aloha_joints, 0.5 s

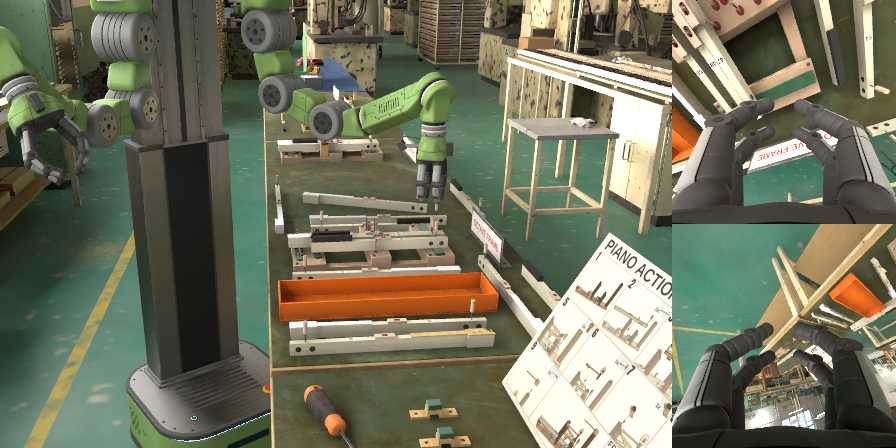R joints 52 -1 76 59 146 164 -13, 469 -463 310, 53 24 -82, -8 97 24, 22, tips 18 -19 146, 18 19 146, -18 19 146, -18 -19 146. L joints 19 15 44 56 118 151 42, 557 364 133, 3 0 -100, -55 83 -1, 21, tips 18 18 146, 18 -19 146, -18 -18 146, -18 19 146. Torso joints 720. Base. Camera 1706 -781 634, -76 56 -34, 59 80 0
[0.340, 0.262, 0.767, 0.984, 2.061, 2.630, 0.732, 0.17, 0.018, 0.018, 0.146, 0.018, -0.019, 0.146, -0.018, -0.018, 0.146, -0.018, 0.019, 0.146, 0.909, -0.015, 1.332, 1.023, 2.541, 2.860, -0.218, 0.17, 0.018, -0.019, 0.146, 0.018, 0.019, 0.146, -0.018, 0.019, 0.146, -0.018, -0.019, 0.146, 0.720, 0.000, 0.000, 0.000]

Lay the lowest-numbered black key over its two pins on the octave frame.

[0.640, 0.297, 0.849, 0.793, 2.164, 2.503, -0.012, 0.17, 0.018, 0.018, 0.146, 0.018, -0.019, 0.146, -0.018, -0.019, 0.146, -0.018, 0.019, 0.146, 0.908, -0.015, 1.331, 1.024, 2.540, 2.859, -0.217, 0.17, 0.018, -0.019, 0.146, 0.018, 0.019, 0.147, -0.018, 0.019, 0.147, -0.018, -0.018, 0.147, 0.720, 0.000, 0.000, 0.000]
